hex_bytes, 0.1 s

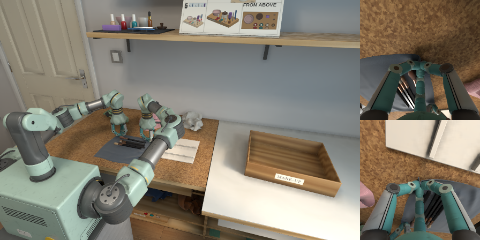R -176 653 966, 0 100 0, -49 0 -87, 0, tips 0 -8 144, 5 5 142, -4 1 141. L -354 653 1020, 0 100 0, -1 0 100, 0, tips 0 7 143, 4 -2 143, -6 -2 142. Base. Camera 666, 0 47 88, 100 -1 0

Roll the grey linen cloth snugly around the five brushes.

7FF7FE7E38167F17FFE1D8008008008008008008008008007FF8027E47DE7E77FBDC4800800800800800800800800800800800800
